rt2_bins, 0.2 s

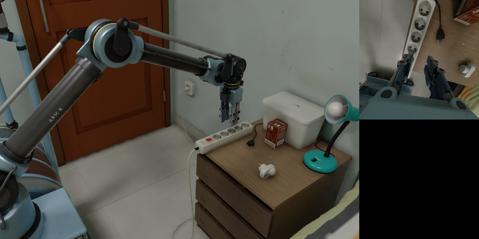R 221 905 139, -1 3 -100, 100 9 -1, 38. Camera 1052 69 843, -70 49 -52, 57 82 0

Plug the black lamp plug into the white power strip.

0 147 158 120 129 127 151 180
